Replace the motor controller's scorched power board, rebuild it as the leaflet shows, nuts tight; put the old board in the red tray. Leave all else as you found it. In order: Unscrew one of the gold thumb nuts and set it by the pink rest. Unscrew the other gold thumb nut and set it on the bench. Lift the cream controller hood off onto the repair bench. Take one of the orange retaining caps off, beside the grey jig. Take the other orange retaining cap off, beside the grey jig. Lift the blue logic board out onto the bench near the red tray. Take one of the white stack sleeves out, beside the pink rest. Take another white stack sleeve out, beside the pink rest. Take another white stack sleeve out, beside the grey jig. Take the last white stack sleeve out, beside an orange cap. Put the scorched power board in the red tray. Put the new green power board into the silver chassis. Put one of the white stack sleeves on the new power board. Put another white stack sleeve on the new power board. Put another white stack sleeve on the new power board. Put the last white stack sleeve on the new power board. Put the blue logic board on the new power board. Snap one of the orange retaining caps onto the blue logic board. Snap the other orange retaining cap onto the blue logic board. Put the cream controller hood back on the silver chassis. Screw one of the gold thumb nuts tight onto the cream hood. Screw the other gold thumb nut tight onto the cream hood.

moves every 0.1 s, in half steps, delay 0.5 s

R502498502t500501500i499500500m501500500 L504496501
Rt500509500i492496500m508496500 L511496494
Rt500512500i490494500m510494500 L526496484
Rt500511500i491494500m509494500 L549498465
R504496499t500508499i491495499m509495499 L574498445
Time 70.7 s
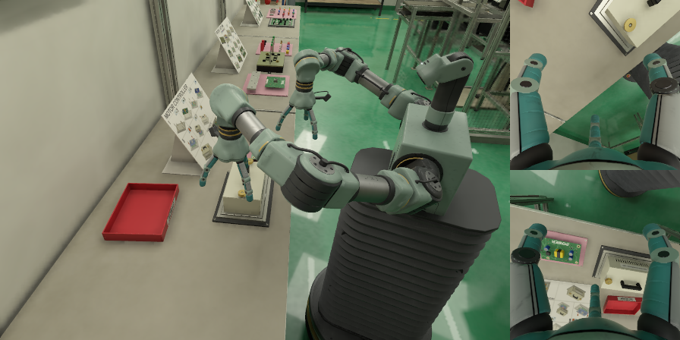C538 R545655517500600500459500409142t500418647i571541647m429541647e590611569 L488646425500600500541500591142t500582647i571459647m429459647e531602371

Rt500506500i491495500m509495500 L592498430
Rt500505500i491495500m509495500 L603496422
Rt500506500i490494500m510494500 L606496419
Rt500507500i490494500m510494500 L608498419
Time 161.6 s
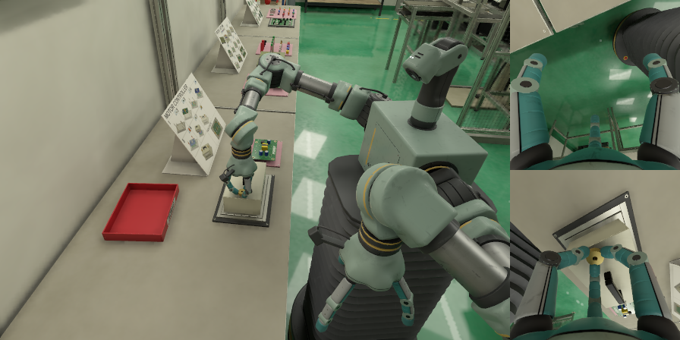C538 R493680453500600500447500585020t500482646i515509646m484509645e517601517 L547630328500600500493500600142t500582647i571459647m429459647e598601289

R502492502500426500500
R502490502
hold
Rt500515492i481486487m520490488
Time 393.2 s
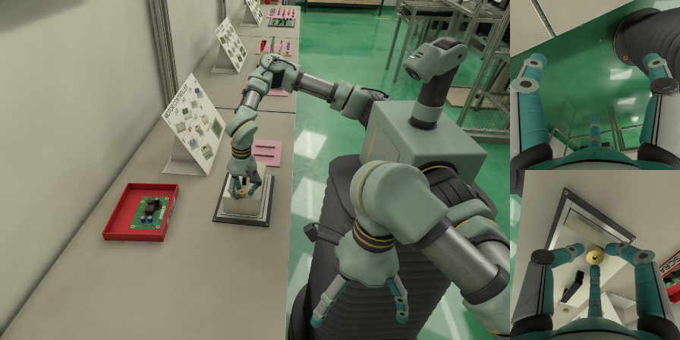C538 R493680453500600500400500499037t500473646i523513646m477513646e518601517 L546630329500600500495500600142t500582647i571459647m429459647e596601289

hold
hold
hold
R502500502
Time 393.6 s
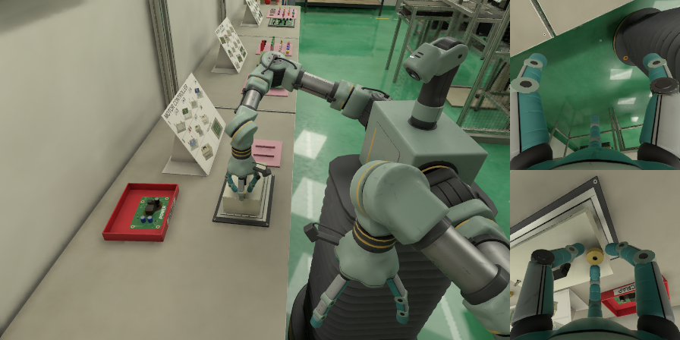C538 R493681453500600500413500451037t500473646i523513646m477513646e518600516 L546630329500600500495500600142t500582647i571459647m429459647e596601289

hold
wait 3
R503498504t500508500i494496500m506496500
Rt500502499i497498499m502499499
Rt500509497i488493495m512493495
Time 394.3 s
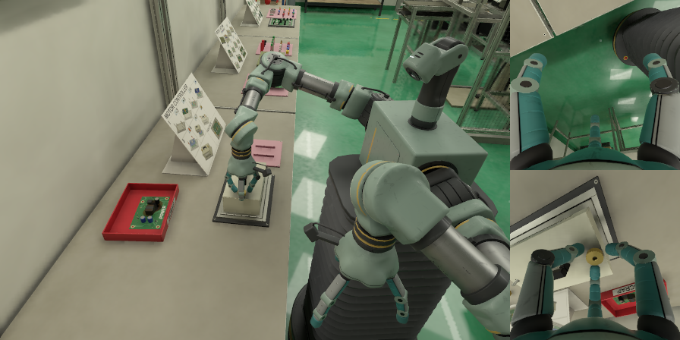C538 R493681453500600500413500450037t500473646i523513646m477513646e518600516 L546630329500600500495500600142t500582647i571459647m429459647e596601289

Rt500504501i497498501m503498501
Rt500502502i502501502m497502502
R502498502t500501500i496498499m503498499
Rt500510494i484491491m516491491
Rt500518489i476486484m525486484
R502498502500524500500t500519489i476486483m524486484
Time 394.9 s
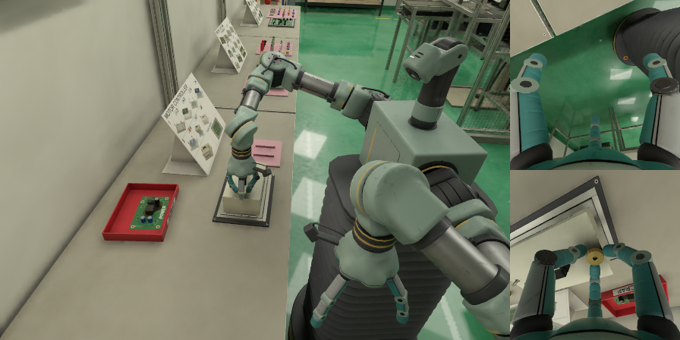C538 R493681453500600500413500450026t500478645i518510645m482510645e518600516 L546630329500600500495500600142t500582647i571459647m429459647e596601289

R502496502500566500500t500518490i476487484
R502496502500606500500
R502496502500628500500
R502496502500636500500
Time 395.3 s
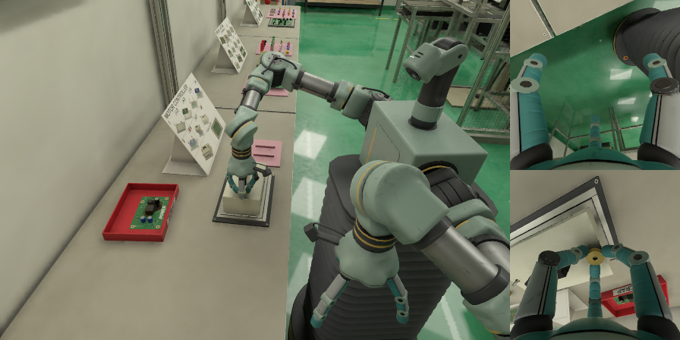C538 R493681453500600500413500450022t500481646i516509646m483510645e518600516 L546630329500600500495500600142t500582647i571459647m429459647e596601289

R502496502498636502500
R503496504498638502500
R503496504500638500500
R502496502500638500500
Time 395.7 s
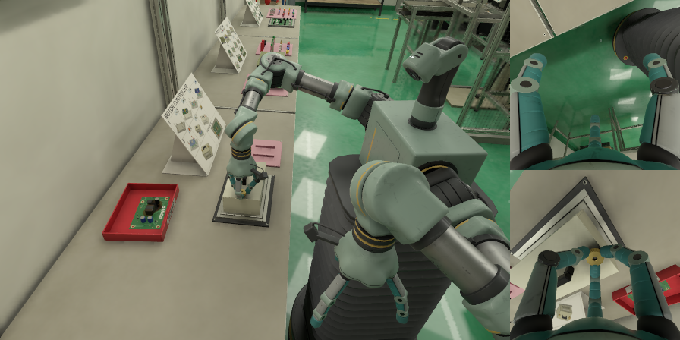C538 R493681453500600500403500478020t500482645i516508645m484509645e518601516 L546630329500600500495500600142t500582647i571459647m429459647e596601289

R502496502500638500500
R502496502500636500500
R503496504498636500500
R503496504498636500500
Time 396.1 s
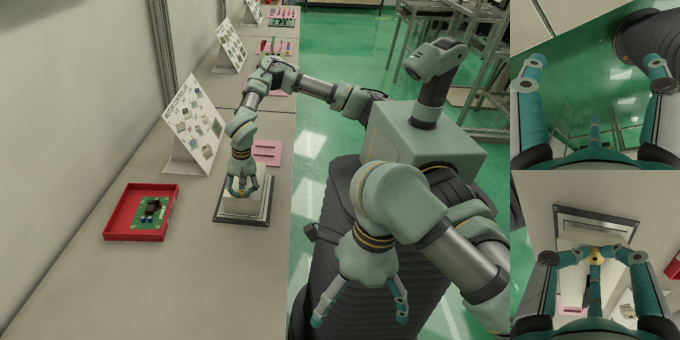C538 R493681453500600500415500553020t500482645i516508645m484509645e518604517 L546630329500600500495500600142t500582647i571459647m429459647e596601289

R504496501500638500500e497534505
R504496501500638500500
R504496501500638500500
R504496501500636500500
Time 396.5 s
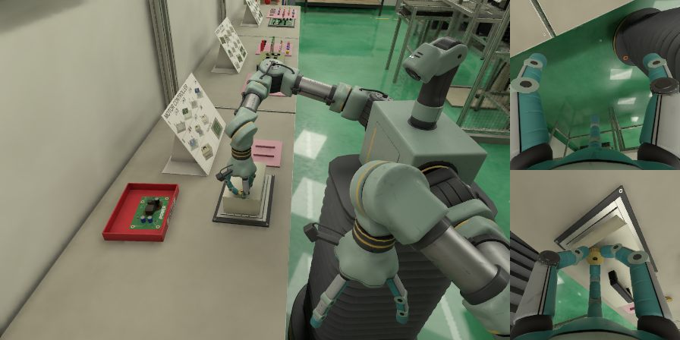C538 R493681453500600500479500598020t500482645i516508645m484509645e518607518 L546630329500600500495500600142t500582647i571459647m429459647e596601289

R504496501500636500500t500517491i476488484m522485485
R504496501500636500500
R502496502498638500500
R502494502498638500500
